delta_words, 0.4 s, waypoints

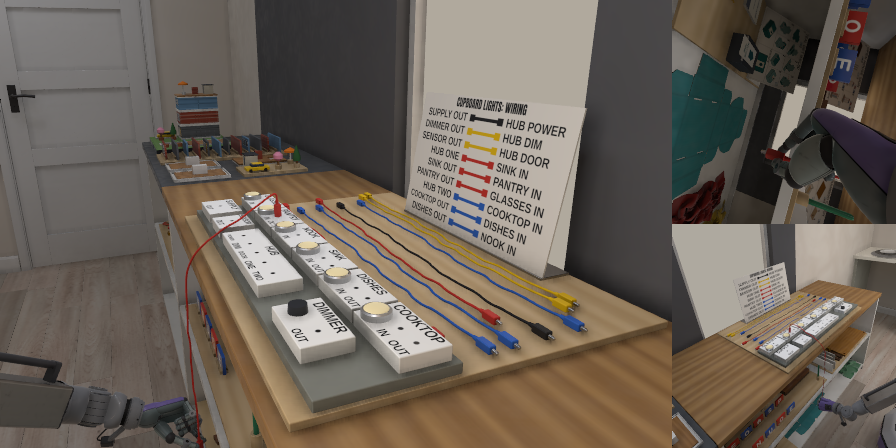R -309 793 957, 77 51 -39, 46 -3 89, 0, tips 15 39 122, 16 60 122, 7 34 81, -8 29 71, -17 30 61. Base. Camera 1212, 0 30 95, 100 1 0

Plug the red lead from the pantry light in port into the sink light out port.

R left 27 up 8 away 8t502518492i502484495m500499494r500499494l501500497 B500500500
